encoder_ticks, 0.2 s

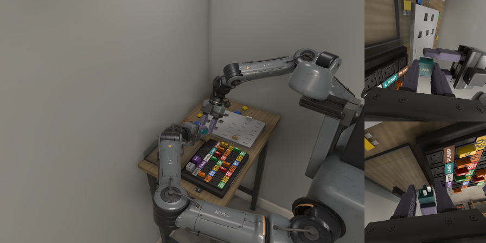R joints 113 32 -116 83 -46 40 67, 590 -90 117, 0 56 -83, -100 1 0, 38. L joints 94 28 -100 82 -23 35 -14, 589 -62 128, 0 -88 -47, 0 -47 88, 27. Torso joints 379. Base. Camera 21 652 948, 53 -55 -64, -76 -65 -7
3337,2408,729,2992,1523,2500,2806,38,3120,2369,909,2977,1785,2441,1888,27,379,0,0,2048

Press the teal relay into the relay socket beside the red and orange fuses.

3347,2409,718,2994,1531,2506,2811,38,3122,2372,909,2979,1784,2443,1887,0,379,0,0,2048
